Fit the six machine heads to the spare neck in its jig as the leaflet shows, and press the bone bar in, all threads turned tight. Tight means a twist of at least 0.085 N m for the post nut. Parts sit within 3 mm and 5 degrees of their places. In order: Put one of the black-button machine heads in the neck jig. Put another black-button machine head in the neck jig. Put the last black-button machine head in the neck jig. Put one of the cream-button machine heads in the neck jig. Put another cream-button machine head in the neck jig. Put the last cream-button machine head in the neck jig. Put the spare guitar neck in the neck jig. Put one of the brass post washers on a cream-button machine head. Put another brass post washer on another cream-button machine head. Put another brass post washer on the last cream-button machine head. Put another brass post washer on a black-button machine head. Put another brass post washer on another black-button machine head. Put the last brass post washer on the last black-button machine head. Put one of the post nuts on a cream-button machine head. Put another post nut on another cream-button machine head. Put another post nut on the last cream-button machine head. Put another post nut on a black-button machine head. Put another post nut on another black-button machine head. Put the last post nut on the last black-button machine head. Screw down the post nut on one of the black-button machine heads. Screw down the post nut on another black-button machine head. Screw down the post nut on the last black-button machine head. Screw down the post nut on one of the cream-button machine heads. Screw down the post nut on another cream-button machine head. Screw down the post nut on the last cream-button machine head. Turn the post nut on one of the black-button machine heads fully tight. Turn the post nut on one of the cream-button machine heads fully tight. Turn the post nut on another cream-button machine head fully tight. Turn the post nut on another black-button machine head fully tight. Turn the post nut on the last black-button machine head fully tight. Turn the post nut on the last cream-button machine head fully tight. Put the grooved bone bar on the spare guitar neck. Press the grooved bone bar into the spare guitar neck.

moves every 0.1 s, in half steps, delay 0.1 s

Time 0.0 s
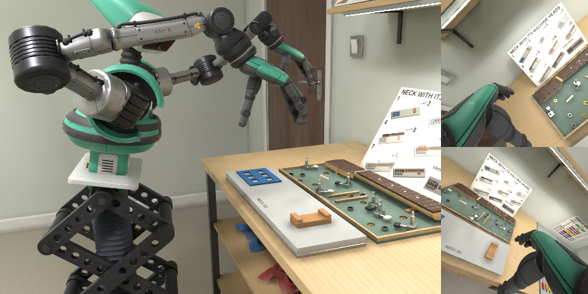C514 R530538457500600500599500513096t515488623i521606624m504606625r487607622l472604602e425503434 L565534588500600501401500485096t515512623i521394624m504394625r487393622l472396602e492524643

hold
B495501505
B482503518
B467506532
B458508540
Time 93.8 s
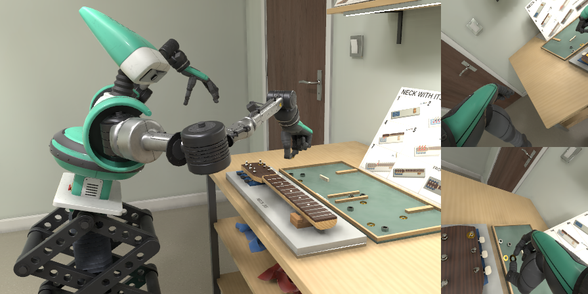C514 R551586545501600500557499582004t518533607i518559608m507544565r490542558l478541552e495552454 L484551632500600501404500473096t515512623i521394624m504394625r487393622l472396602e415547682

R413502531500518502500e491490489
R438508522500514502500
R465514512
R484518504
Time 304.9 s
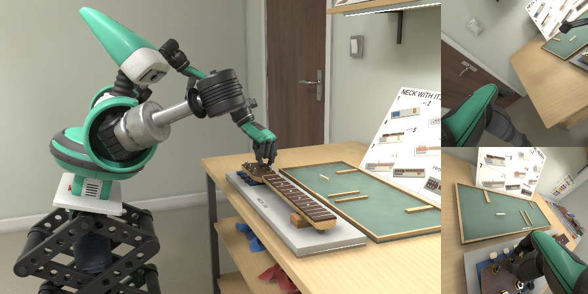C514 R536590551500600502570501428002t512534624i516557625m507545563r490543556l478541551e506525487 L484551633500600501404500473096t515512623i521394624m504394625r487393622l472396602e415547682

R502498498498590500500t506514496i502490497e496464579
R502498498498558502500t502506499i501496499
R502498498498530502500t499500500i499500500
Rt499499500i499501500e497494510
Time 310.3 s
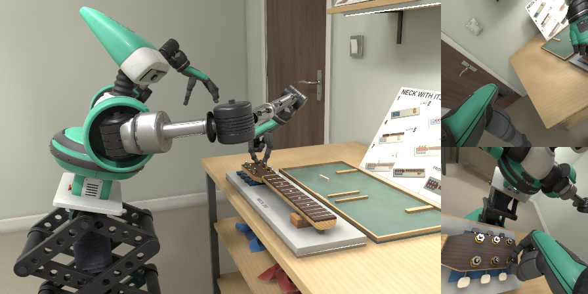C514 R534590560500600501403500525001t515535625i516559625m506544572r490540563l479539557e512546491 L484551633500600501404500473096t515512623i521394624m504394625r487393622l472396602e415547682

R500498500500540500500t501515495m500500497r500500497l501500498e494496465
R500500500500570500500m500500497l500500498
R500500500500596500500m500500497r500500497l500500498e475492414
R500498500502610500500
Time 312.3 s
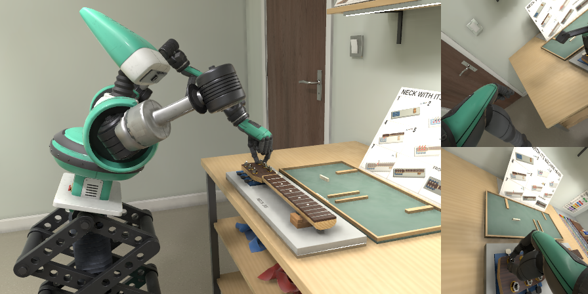C514 R534590560500600502585501447002t514535625i516558625m506545562r490543556l478542551e506524490 L484551633500600501404501473096t515512623i521394624m504394625r487393622l472396602e415547682

R500500498496608502500e494468597
R502498498498592500500e484462579
R502498498498566500500t503508498i501494498
R500498498498536502500t501500500i500500501
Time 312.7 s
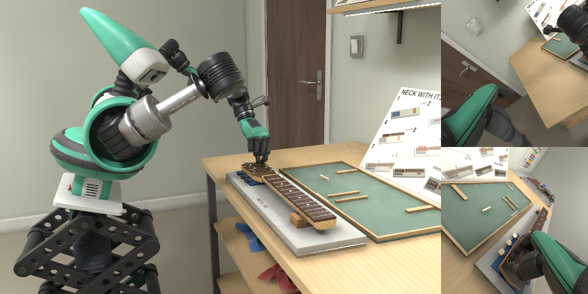C514 R534590561501600502541501409002t513535625i516558625m506545562r490543556l478542551e505519503 L484551633500600501404500473096t515512623i521394624m504394625r487393622l472396602e415547682

R500500498498514502500t500499500i500501500
Rt501499500i500502500
R500498500498486502500t501499499i500503499
R500498500498458502500t501499500e493486479
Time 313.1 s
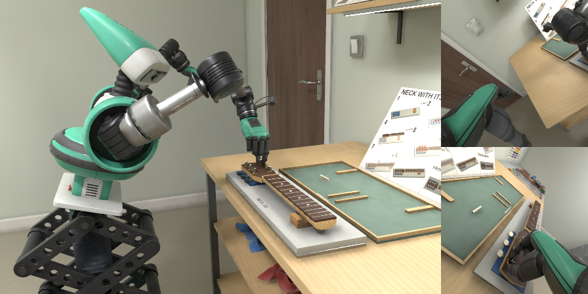C514 R534590560500600501535501406007t512531625i516560625m506545562r490543556l478542551e505519506 L484551633500600501404500473096t515512623i521394624m504394625r487393622l472396602e415547682

R500496500500426500500t502495499i499505500m500499504r500498504l500499503
R500496498500400500500t502495500r500499503e485480431
R498494500500384500500m500499508r500498507l501498506
R498496500500380500500t501500500i500501500m500500504r500500504e483502395
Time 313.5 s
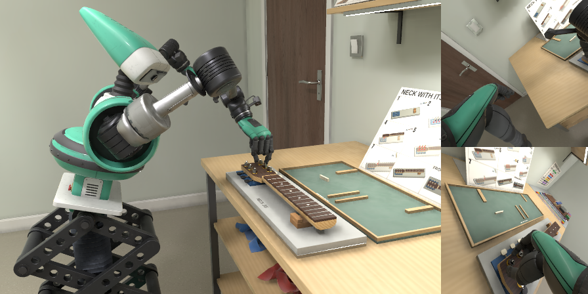C514 R534590560500600501583500444013t514526624i515565625m506544567r490542560l478540554e502516494 L484551633500600501404500473096t515512623i521394624m504394625r487393622l472396602e415548682

R498496500500378500500r500500504l500500503
R500498500500378500500m500500502r500500502l500500502e477530382
R498500500500380500500r500500502l500500502
R498500500502384500500m500500502
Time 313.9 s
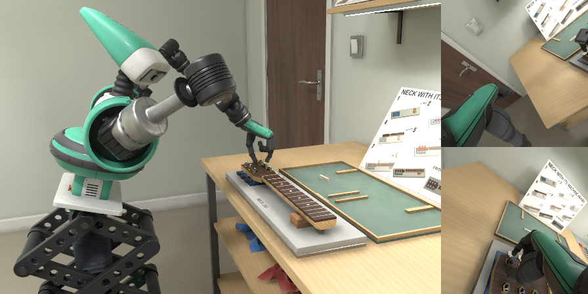C514 R534589560500600500599500515012t515527624i515566625m507543570r490541564l478540558e499519477 L484551632500600501404500473096t515512623i521394624m504394625r487393622l472396602e415547682

R500502500502390502500m500500502r500499501e478550424
R502498500502400502500m500500502r500499501
R502498500502408502500m500500502
R500498502502408502500m500500502e507556479
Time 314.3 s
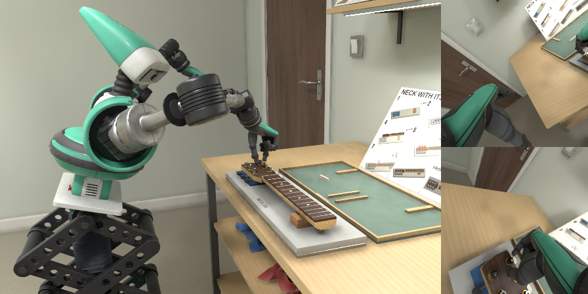C514 R534589560500600500563500577012t515527624i515566625m507543572r490541565l478540559e495528462 L484551632500600501404500473096t515512623i521394624m504394625r487393622l472396602e415547682

R500500502502406502500r500500501e524578497 Le506504497
R500500502502402502500e534592512
R500500500500392502500
R498500500500382502500
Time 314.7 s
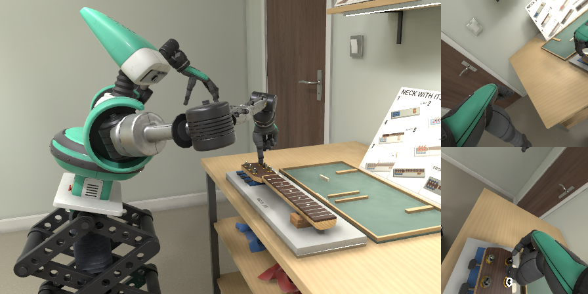C514 R534589561501600500503500600012t515527624i515566625m507543574r490541566l478540559e499542461 L484551632500600501404500473096t515512623i521394624m504394625r487393622l472396602e415548682

R498500500500378502500
R498502500500376502500
R498504500498376502500e542508608
R498504500498382502500t500503500i500498500e534492613
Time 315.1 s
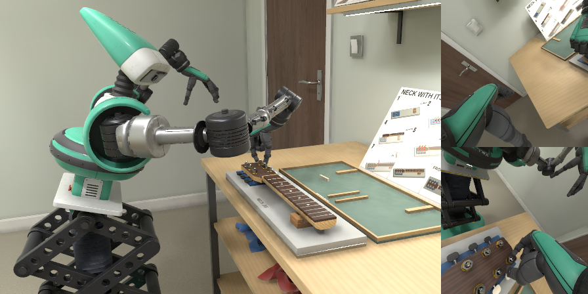C514 R534590560501600501421500561012t515527624i515566625m507543574r490541566l478540559e510549480 L484551632500600501404500473096t515512623i521394624m504394625r487393622l472396602e415548682

R498502500498398502500t500505500i500496500
R498500500498422500500
R498500500496454500500t500504500i500496500
Rt500504500i500496500
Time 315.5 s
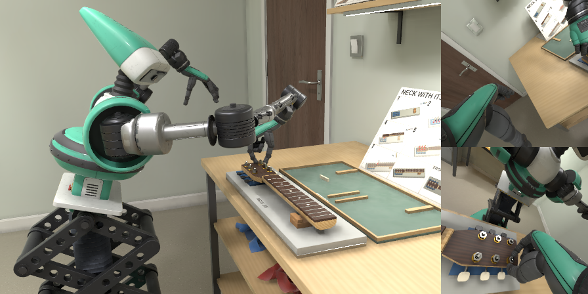C514 R534590560500600502401500512006t515532624i515562625m507543574r490541566l478540559e513549492 L484551633500600501404500473096t515512623i521394624m504394625r487393622l472396602e415547682

Rt500504500i500496500
Rt500504500i500501500
Rt500502499i500496499
R500500500500518500500t501508497i502491497m500500498r500500498l501500499e498494484
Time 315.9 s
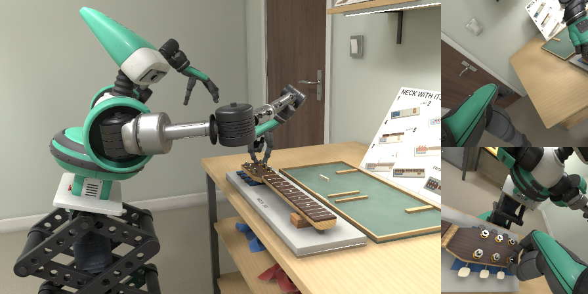C514 R534590560500600500400500508003t515535625i515561626m507543574r490541566l478540559e513548495 L484551633500600501404500473096t515512623i521394624m504394625r487393622l472396602e415547682

R500500500500546500500t501512495i502485495m500500497r500500497l501500497
R500500498500578500500t501514495i502486495m500500497
R500500498502602500500m500500497r500500497e478500406
R500500498502616500500t502513496m500500497r500500497l500500498
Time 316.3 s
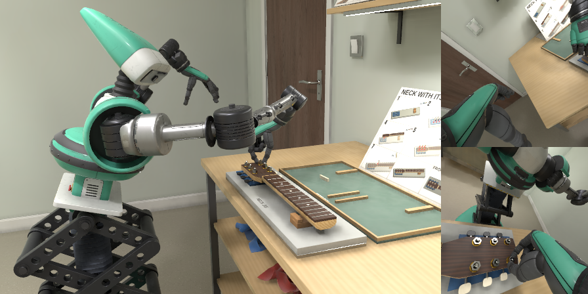C514 R534590560500600500410500544001t515535624i516559625m507543571r490540563l479540557e512548488 L484551633500600501404500473096t515512623i521394624m504394625r487393622l472396602e415548682

R500498500502622500500m500500497l500500498e459488394
R502498500502624500500m500500497r500500497l500500498
R502498500502622500500m500500497l500501498
R500498500502616500500m500500497r500501497l500501498e455476433
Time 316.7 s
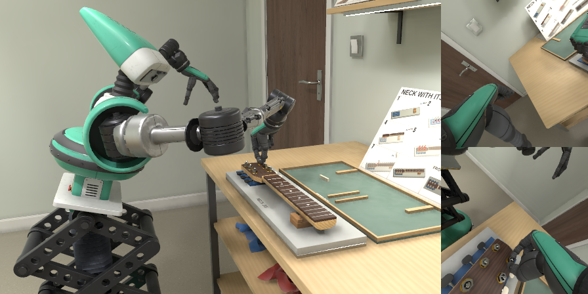C514 R534590560500600499482501598001t515535624i516559625m507544567r490540560l479540554e502546465 L484551632500600501404500473096t515512623i521394624m504394625r487393622l472396602e415548682

R500498500502608500500
R500498500502600500500m500500497r500501498l500501498
R500500500502598500500e487468492
R500500502502598498500
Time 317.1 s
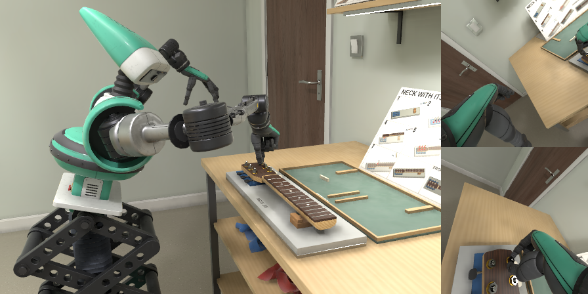C514 R534590560500600500543500590001t515535624i516559625m507544564r490541557l478541552e498542459 L484551632500600501404500473096t515512623i521394624m504394625r487393622l472396602e415548682

R500500502500604498500i502488496m500501499r499501499e518482530 Le500502500
R500498502500612500500
R502500502500620500500
R502498500498624500500e545466599
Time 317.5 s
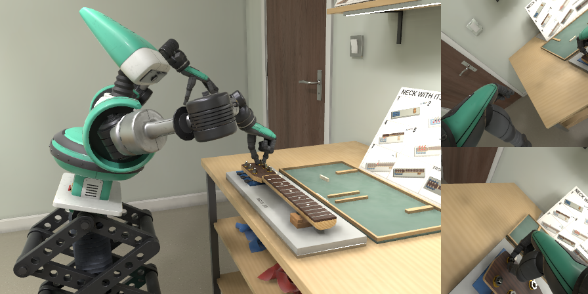C514 R534590560500600501592500538002t514535624i516559625m507545563r490542556l478542551e500537463 L484551632500600501404500473096t515512623i521394624m504394625r487393622l472396602e415548682

R502498500498624500500e536460612
R502500500498624500500e529466617
R500500500496622500500e515456619
R500502498496622500500e497440617
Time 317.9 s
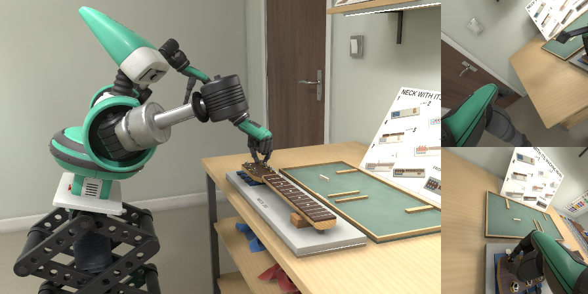C514 R534590560500600502585501448002t514534624i516558625m507545563r490542556l478542551e508529489 L484551633500600501404500473096t515512623i521394624m504394625r487393622l472396602e415547682

R500500498496612500500e481432605
R501498496496596500500t504514496i501490497r500501499e477446588
R502498498498566502500t503507498i501495498
R502500498498534502500t501500500i500501500r500499500
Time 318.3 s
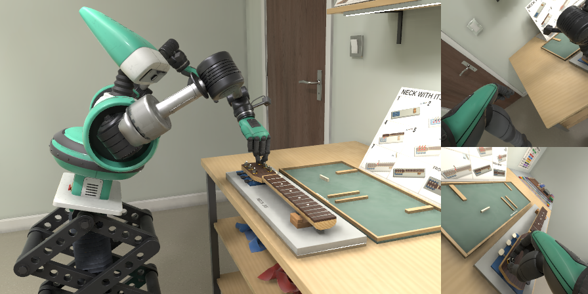C514 R534590560501600501540501408003t513534624i516558625m507545563r490543556l478542551e505519503 L484551633500600501404500473096t515512623i521394624m504394625r487393622l472396602e415547682

R500500498500512502500t500499500r500499500
Rt501499500i500502500
R500498500500484502500t501499500i500503500
R500498500498454502500t501498499i499504500e491484479
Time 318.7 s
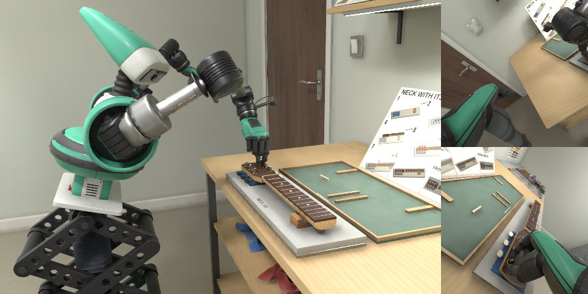C514 R534590560500600501535501406007t513530625i516560625m507545563r490542556l478542551e504519506 L484551633500600501404500473096t515512623i521394624m504394625r487393622l472396602e415547682

R500496500498422500500t502497499i499505500m500500502r500499504l500499501
R498496498500398500500t502497499m499499507l501498505
R498494500500384500500t502498500m499499505r500499507l500499504e486492407
R500496500500378500500t501500501i500501501m500498505l500499503
